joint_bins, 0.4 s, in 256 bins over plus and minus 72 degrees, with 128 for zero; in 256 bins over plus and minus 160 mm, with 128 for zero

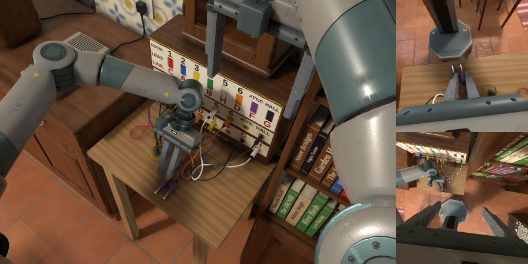R joints 143 13 -104 66 -42 110 -127, 529 -61 550, 0 0 -100, 6 -100 0, 128. L joints 93 31 -102 92 -64 91 -118, 532 155 54, -45 -3 -89, -7 100 0, 19. Torso joints 523. Base. Camera 183 -230 917, 48 37 -79, 64 -77 3

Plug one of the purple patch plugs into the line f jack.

128 128 128 128 128 128 128 255 124 128 127 128 125 125 128 39 128 128 128 128
